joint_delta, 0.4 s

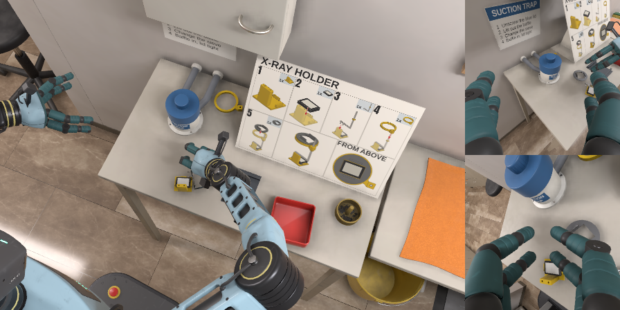R joints 121 34 -146 104 -10 11 -109, 536 -70 107, 33 64 -70, 34 -77 -54, 19, tips 19 -17 131, 19 17 131, -19 17 131, -19 -17 131. L joints 45 99 -46 140 -108 21 -67, 472 207 255, 74 -52 -43, -58 -82 0, 112, tips 19 66 131, 19 -66 131, -19 -66 131, -19 66 131. Torso joints 723. Base. Camera 154 -375 1252, 34 18 -92, 46 -89 0

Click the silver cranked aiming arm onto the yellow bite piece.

R550397486462173596987500t500501500i500500500m500500500 L500500501500504500497500 B500500500
